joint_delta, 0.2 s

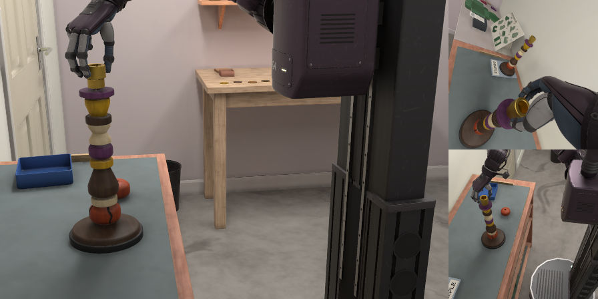R joints 125 27 -115 112 -90 45 -132, 471 29 1196, -1 0 -100, 75 66 -1, 40, tips 13 13 105, 21 66 105, 5 66 106, -8 34 50, -18 33 45. Torso joints 771. Base. Camera 477 1033 1359, -22 -93 -30, -97 23 0

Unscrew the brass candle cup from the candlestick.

R551424469524417615869499t500499500i499500500m500499500r500501503l500501503 B500500500
